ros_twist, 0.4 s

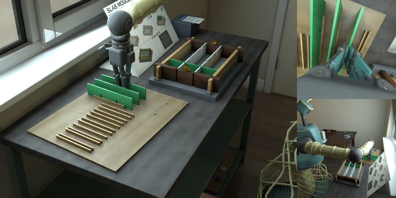R 809 -88 49, 0 1 -100, -49 -87 0, 4. Camera 633 1177 754, 5 -85 -52, -100 -6 0

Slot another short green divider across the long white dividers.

twist: {linear: {x: -0.001, y: 0.000, z: 0.046}, angular: {x: 0.00, y: 0.00, z: 0.00}}
gripper: {position: 0.000}
